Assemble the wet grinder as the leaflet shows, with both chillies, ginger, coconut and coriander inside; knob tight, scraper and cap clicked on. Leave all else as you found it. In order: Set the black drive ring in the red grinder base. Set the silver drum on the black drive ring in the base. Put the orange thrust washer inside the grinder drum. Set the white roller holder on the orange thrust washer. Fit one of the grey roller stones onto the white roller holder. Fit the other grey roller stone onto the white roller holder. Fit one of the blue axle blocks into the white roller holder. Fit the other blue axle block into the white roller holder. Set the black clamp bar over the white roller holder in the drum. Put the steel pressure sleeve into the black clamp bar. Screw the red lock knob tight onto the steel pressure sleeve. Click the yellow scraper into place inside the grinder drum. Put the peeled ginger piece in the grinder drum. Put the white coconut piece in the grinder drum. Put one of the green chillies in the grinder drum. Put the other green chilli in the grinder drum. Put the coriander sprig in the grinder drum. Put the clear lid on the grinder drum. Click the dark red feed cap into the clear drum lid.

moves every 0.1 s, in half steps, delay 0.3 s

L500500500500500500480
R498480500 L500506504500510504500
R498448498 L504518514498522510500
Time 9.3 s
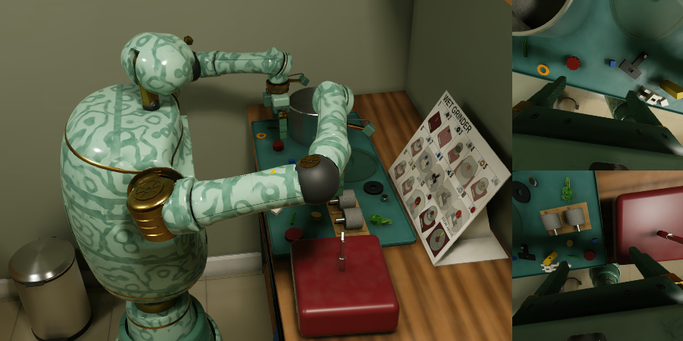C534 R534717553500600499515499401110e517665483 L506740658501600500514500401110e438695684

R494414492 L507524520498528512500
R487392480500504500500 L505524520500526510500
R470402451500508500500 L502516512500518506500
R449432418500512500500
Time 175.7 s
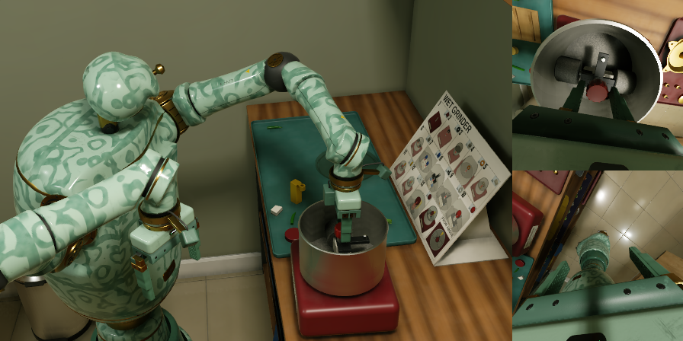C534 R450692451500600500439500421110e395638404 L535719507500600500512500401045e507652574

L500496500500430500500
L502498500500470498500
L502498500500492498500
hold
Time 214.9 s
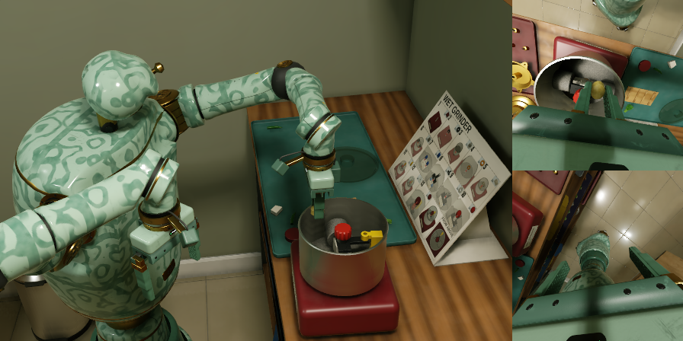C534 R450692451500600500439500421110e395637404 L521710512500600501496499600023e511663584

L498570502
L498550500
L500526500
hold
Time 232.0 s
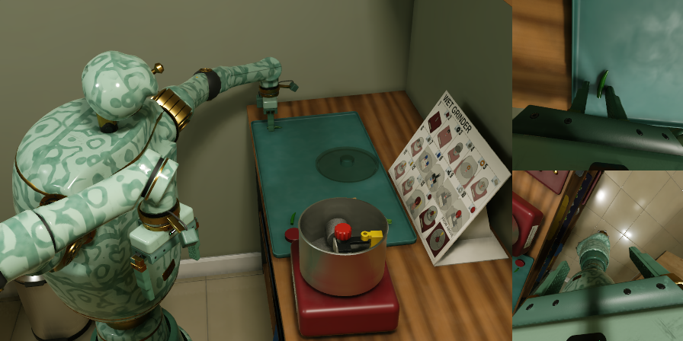C534 R450692451500600500439500421110e395637404 L500768710500600500499500400030e452698657

hold
L500500500500500500497
hold
L500500500500500500497
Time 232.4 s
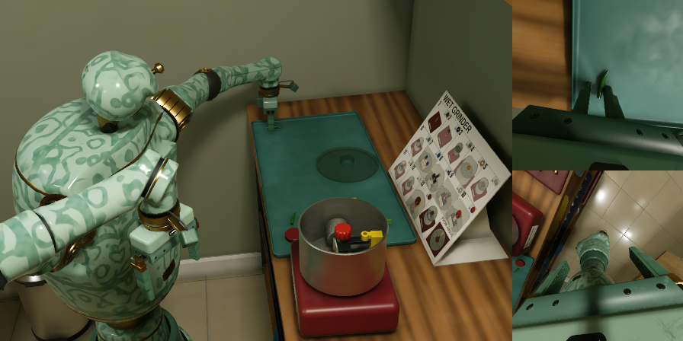C534 R450692451500600500439500421110e395637404 L500768710500600500499500400024e452698657

hold
L500500500500500500497
hold
L500500500500500498497
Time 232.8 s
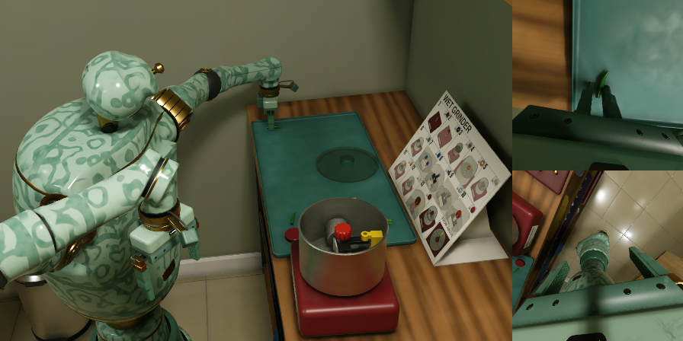C534 R450692451500600500439500421110e395637404 L500768710500600501499501400018e452698657

hold
L498500500500500500497
hold
hold
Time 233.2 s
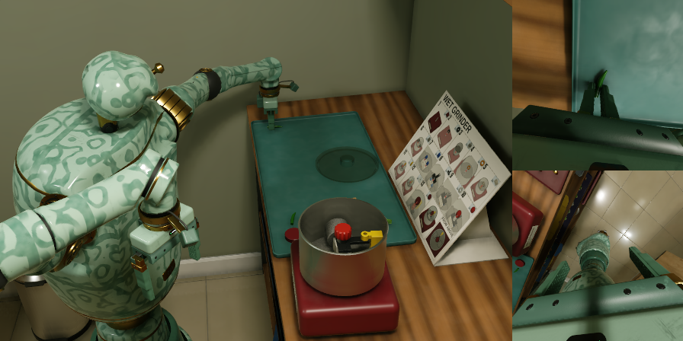C534 R450692451500600500439500421110e395637404 L500768710500600501499501400012e452699657

L498500500500500500497
hold
hold
L502472492498504500500e488496504
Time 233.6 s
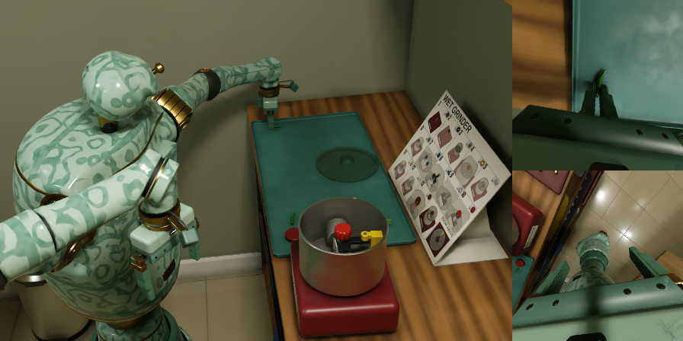C534 R450692451500600500439500421110e395637404 L500768710500600501499501400009e452699657

L507442478498510500500e468490509
L518432443500526500500e448498510
L527438407500542500500
L536446387500552500500
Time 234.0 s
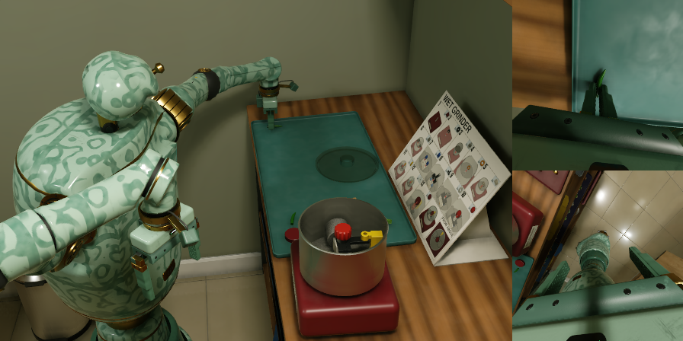C534 R450692451500600500439500421110e395637404 L500767710500600500498500400008e451698657

L540454379498556500500
L540460375498558500500e494494502
L538460375498558500500e508492502
L536458373496556502500e518486501
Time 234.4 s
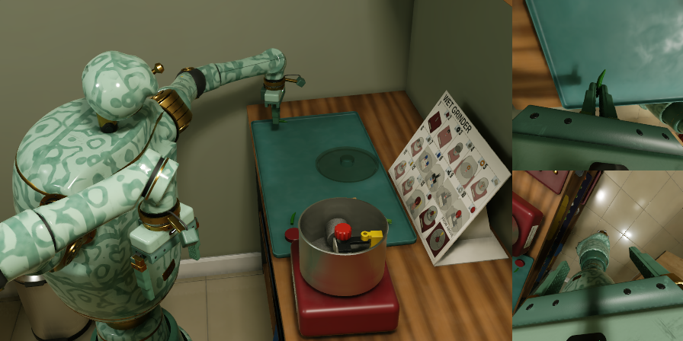C534 R450692451500600500439500421110e395637404 L505754693501600501472501404008e440698659

L532458371496556502500e528482501
L530460373498556500500e532478501
L528458373498556500500e542476499
L528458371498556500500e552472496
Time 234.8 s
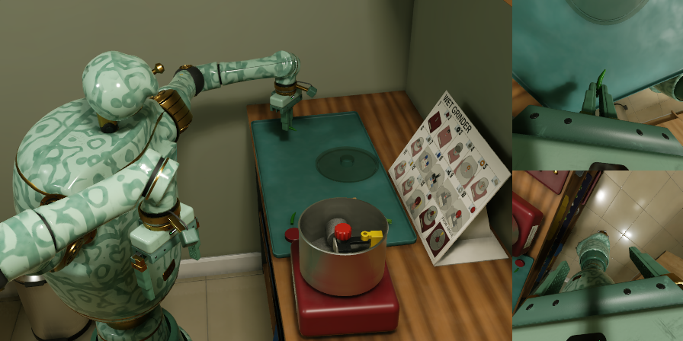C534 R450692451500600500439500421110e395637404 L513745667500600501436501423008e441696660

L526458371498558500500e562468492
L522460371498556502500e568466488
L519458369498556500500
L517458369496556500500
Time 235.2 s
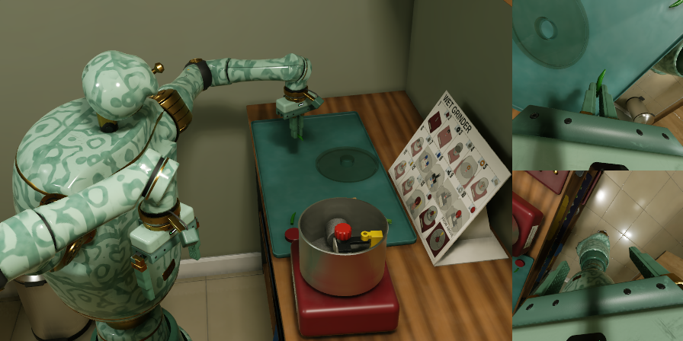C534 R450692451500600500439500421110e395637404 L519737640501600501411501455008e449691659

L515458369498556500500
L513458369498556500500
L511460370498556500500
L507458370498558500500
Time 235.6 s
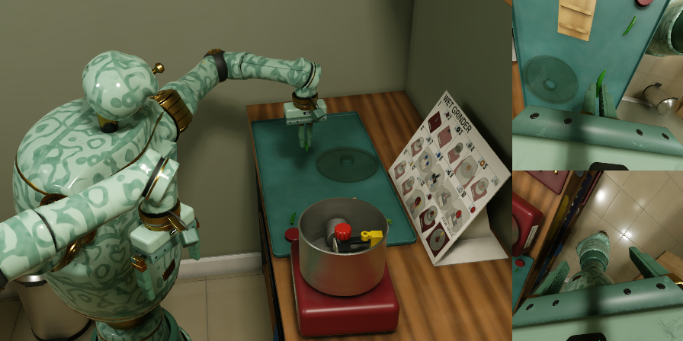C534 R450692451500600500439500421110e395637404 L523729613500600501400500494008e464682655

L505458370498558500500e578442429
L503458368498558500500
L501458368498558500500
L501458368498558500500
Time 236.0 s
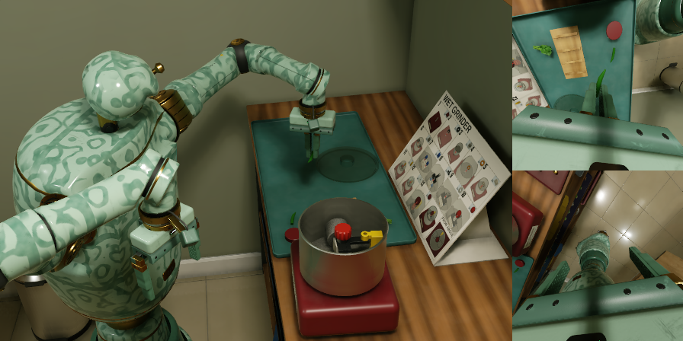C534 R450692451500600500439500421110e395637404 L526721586500600501406500534008e482671644

L501460370498556500500
L499464368498558500500
L499468366498560500500
L495480366498560500500
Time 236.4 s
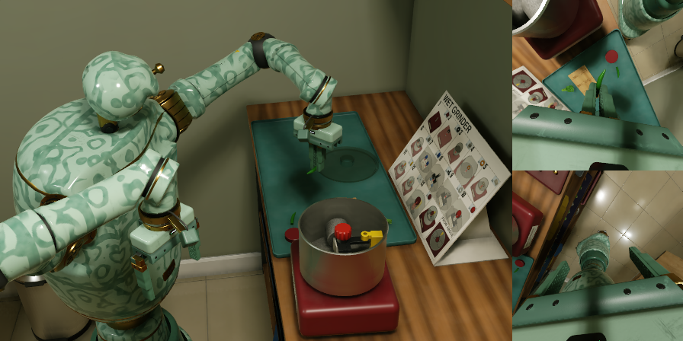C534 R450692451500600500439500421110e395637404 L526712559500600501428499569008e497661625

L491492366498562500500
L490506374498558498500
L490518390496552498500
L494548434496532500500
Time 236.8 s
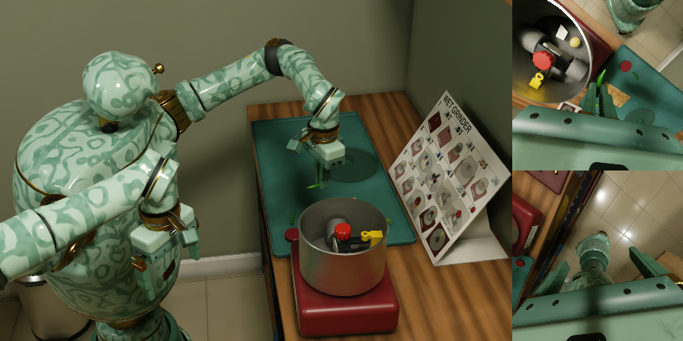C534 R450692451500600500439500421110e395637404 L526706531500600501463499593008e507656601

L497576476498512500500e511546482
L500590498
L498588500
L498574500
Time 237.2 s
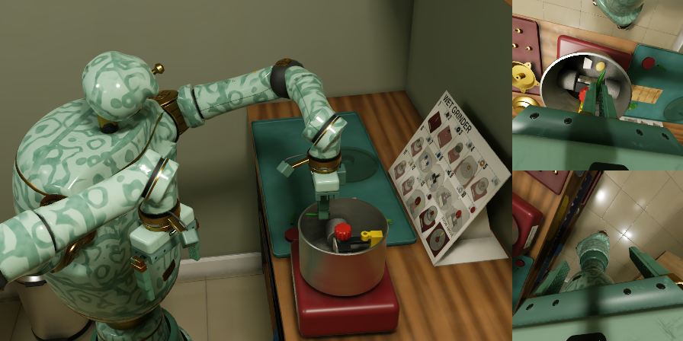C534 R450692451500600500439500421110e395637404 L524711509499600501497499600008e510662581

L500554500
L500528502
hold
L498500500
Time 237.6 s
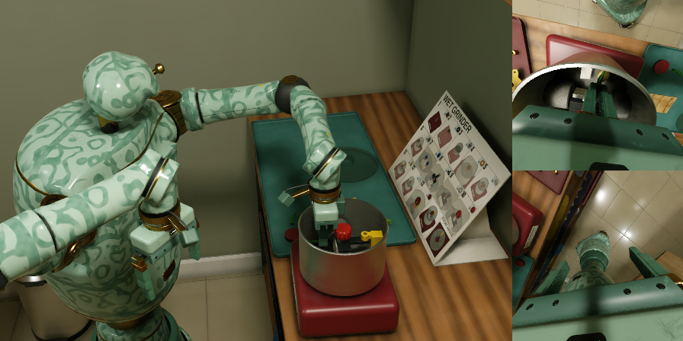C534 R450692451500600500439500421110e395638404 L523729509499600500498500600008e512672581

hold
hold
hold
L500498500500500500512
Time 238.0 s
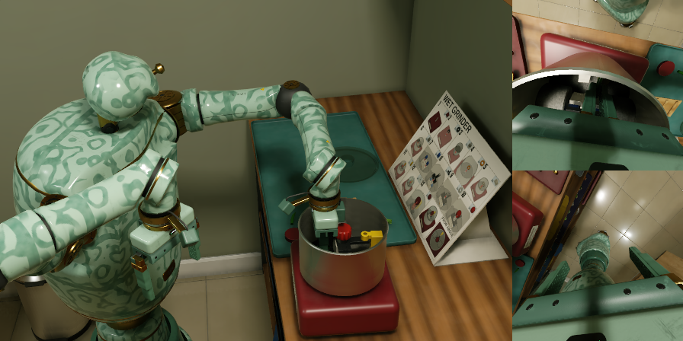C534 R450692451500600500439500421110e395638404 L524733509500600500498500600008e513675581

hold
hold
hold
L498482502
L498452502
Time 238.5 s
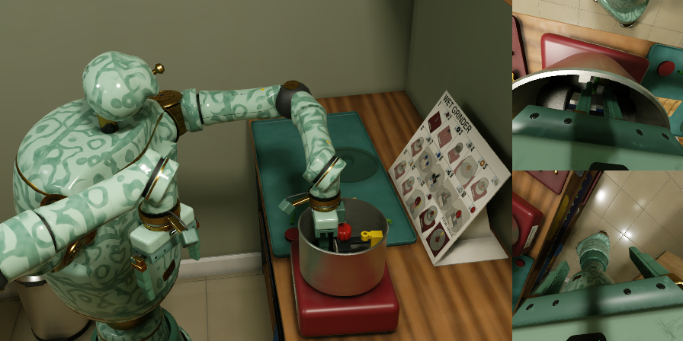C534 R450692451500600500439500421110e395638404 L524733509500600500498500600020e513675581

L498416500
L500388500
L495392520500490500500
L488422556500470500500
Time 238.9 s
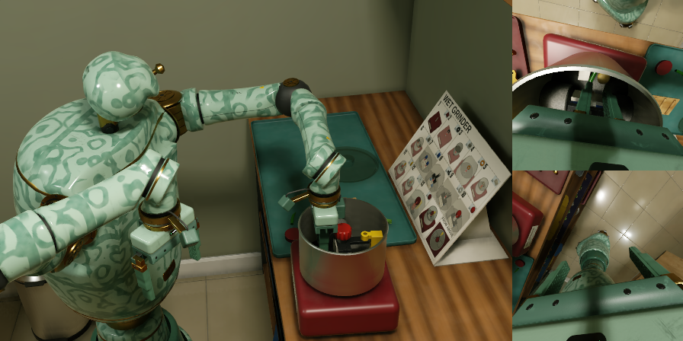C534 R450692451500600500439500421110e395638404 L523728509500600500498500600020e512672581

L481458595500452500522
L478484619500440500500
L476508627502436502500
L474526623502436504500
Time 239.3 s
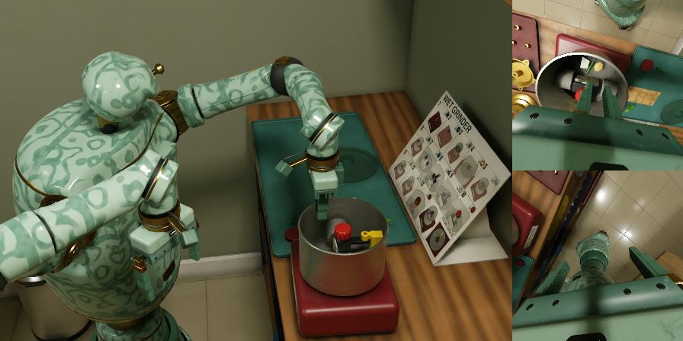C534 R450692451500600500439500421110e395638404 L522708514500600500488500599020e510659586

L476550613502440502500
L480578603502446502500
L481594595502452502500
L481600591502454502500e459552579
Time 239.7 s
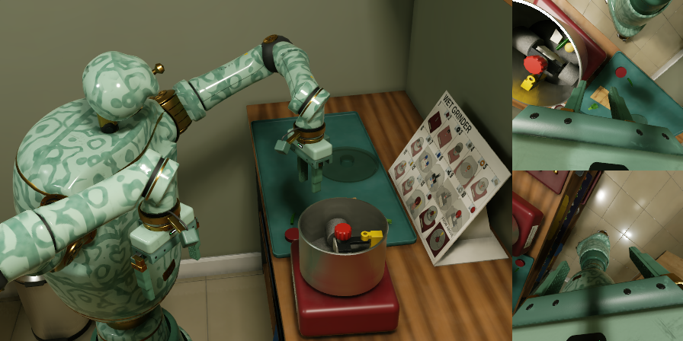C534 R450692451500600500439500421110e395638404 L518708539501600499447501585042e503656611

L479598591502454502500
L479596591502454500500
L481594587502454500500
L483590581500458500500
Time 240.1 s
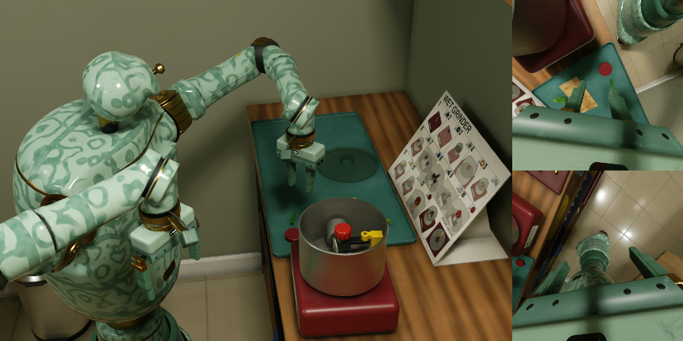C534 R450692451500600500439500421110e395638404 L515726560500600500420501560042e495666630

L486576563500468500500
L491558538500482500500
L497536516502492500500
L500516504
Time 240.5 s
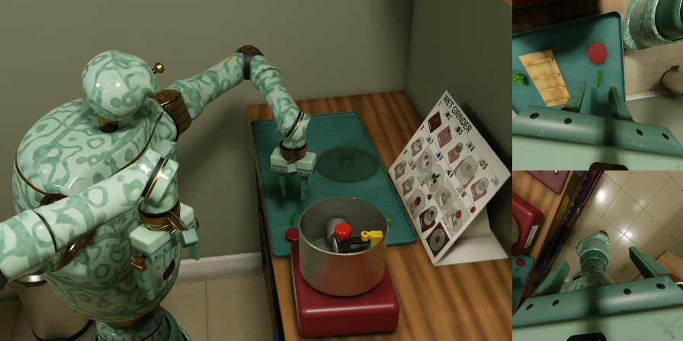C534 R450692451500600500439500421110e395637404 L512746578500600500405500530042e483677644

hold
hold
hold
L502522498500500500497
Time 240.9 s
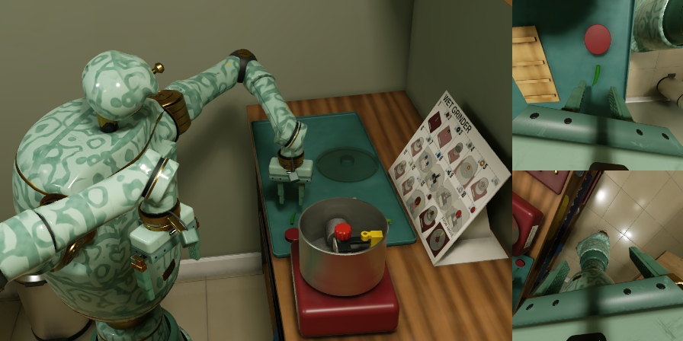C534 R450692451500600500439500421110e395637404 L511755583500600500402500522042e480680647

L504544498
L504552500
L502548500500500500497
L500538500
L498524500500500498497
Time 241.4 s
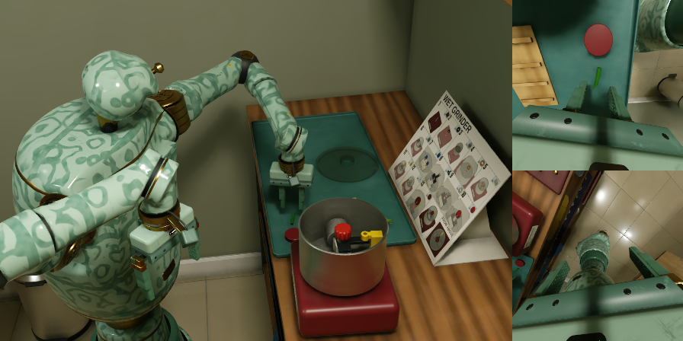C534 R450692451500600500439500421110e395637404 L511760583500600500402500522039e482681645

L498512500
L500504500500500500497
hold
L500498500498500500497
